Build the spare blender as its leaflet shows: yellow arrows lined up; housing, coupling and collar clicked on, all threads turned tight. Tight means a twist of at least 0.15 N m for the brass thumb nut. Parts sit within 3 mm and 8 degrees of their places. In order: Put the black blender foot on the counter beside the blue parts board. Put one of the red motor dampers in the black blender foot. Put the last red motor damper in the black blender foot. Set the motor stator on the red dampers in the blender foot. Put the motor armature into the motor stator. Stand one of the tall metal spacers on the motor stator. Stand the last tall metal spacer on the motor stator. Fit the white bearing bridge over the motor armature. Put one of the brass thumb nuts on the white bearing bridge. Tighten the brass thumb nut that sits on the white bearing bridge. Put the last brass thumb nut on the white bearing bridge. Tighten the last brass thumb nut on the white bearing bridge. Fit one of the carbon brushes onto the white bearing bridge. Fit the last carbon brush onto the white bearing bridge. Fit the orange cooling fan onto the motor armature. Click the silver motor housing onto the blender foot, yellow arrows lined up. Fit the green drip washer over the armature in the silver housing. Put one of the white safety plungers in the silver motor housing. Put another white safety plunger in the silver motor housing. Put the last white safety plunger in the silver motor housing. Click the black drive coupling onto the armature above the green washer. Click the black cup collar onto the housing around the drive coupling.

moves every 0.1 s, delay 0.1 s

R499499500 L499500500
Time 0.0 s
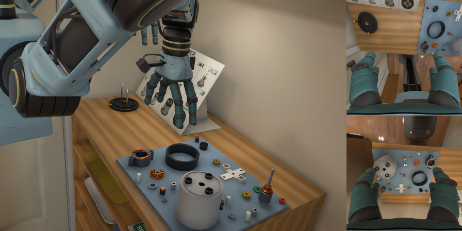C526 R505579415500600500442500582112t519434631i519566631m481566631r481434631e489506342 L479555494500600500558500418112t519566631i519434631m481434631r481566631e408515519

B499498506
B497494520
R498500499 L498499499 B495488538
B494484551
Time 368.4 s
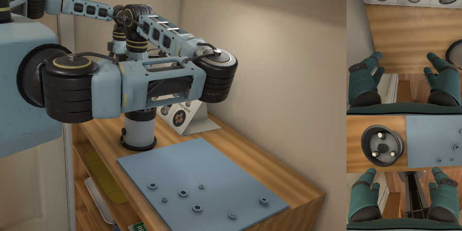C526 R479591463500600502549502413112t518435631i519564631m481564632r481435632e525551401 L458606548500600499552499414091t518553631i519446631m481447631r481553631e387542517

R497496490
hold
R499499498
hold
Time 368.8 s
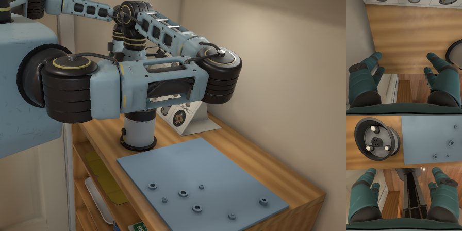C526 R479590459499600501549501413112t518435631i519564631m481564632r481435632e525551400 L458606548500600499552499414091t518553631i519446631m481447631r481553631e387542517

hold
hold
hold
hold
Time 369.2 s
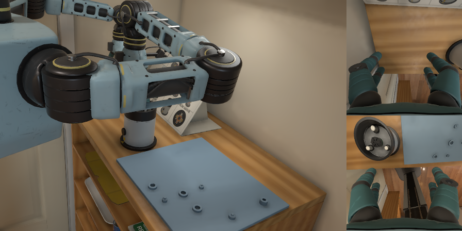C526 R479590459499600500549501413112t518435631i519564631m481564632r481435632e525551400 L458606548500600500552499414091t518553631i519446631m481447631r481553631e387542517

hold
hold
hold
hold
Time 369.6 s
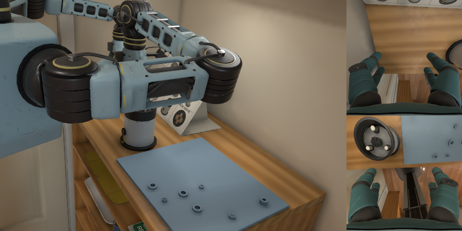C526 R479590459499600500549501413112t518435631i519564631m481564632r481435632e525551400 L458606548500600500552499414091t518553631i519446631m481447631r481553631e387542517

done
